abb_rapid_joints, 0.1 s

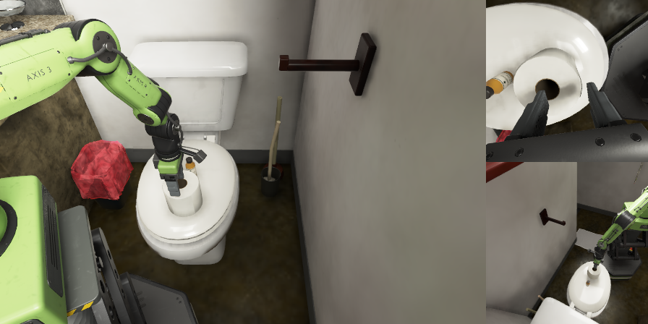R joints 47 90 -13 74 -14 15 -105, 279 -341 575, 0 0 -100, -88 47 0, 57. Torso joints 189. Camera -343 -255 1276, 63 -31 -72, -45 -89 -1
MoveAbsJ [46.8,89.8,-13.2,74.4,-13.8,15.3,-105.3], vmax, fine, tool0;
g_MoveTo 57.0;
Set_torso [188.8];

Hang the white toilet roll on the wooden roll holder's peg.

MoveAbsJ [46.9,90.3,-13.2,74.0,-13.8,15.2,-105.3], vmax, fine, tool0;
